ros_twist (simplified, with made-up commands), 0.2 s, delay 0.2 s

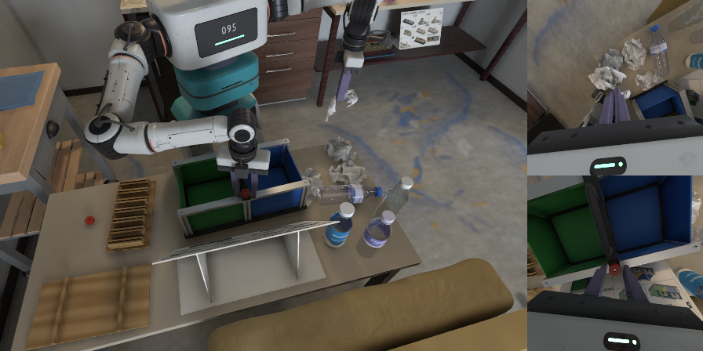R 470 -167 920, 0 -1 -100, 67 74 -1, 38. L 398 251 1038, 0 -1 -100, 76 -65 0, 2. Base. Camera 892 -409 1616, -50 36 -79, 58 82 1

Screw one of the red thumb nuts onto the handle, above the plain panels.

right_twist: {linear: {x: 0.000, y: 0.000, z: 0.000}, angular: {x: 0.00, y: 0.01, z: 2.00}}
right_gripper: {position: 0.038}
left_twist: {linear: {x: 0.000, y: 0.000, z: 0.000}, angular: {x: 0.00, y: 0.00, z: 0.00}}
left_gripper: {position: 0.000}
cmd_vel: {linear: {x: 0.000, y: 0.000}, angular: {z: 0.00}}
